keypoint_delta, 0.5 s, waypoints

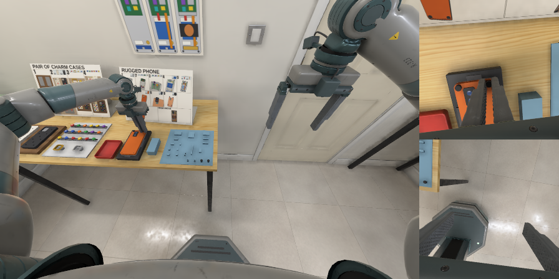R 255 292 321, 0 100 0, 100 0 -5, 128. L -362 537 545, 0 100 -1, 100 0 -4, 11. Base. Camera 1381, 0 75 66, 100 0 0

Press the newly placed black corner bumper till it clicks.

R500500500 L501495499505501502493500502 B500500500
